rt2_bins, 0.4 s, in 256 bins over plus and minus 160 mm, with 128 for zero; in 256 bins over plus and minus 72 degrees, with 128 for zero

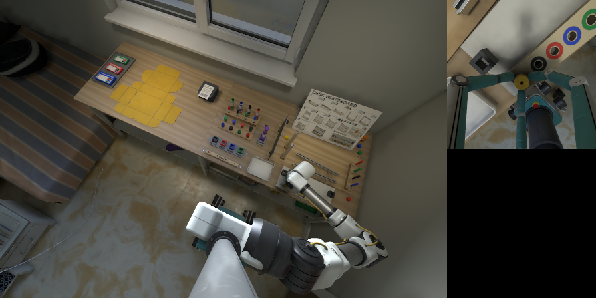R 402 -225 52, 0 1 -100, -96 -28 0, 27, tips 0 -21 199, 17 10 199, -17 10 199. Base. Camera 26 14 1254, 33 16 -93, 42 -91 0

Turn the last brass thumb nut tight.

0 128 128 128 128 127 157 207 128 123 129 135 132 130 121 133 130 128 128 128
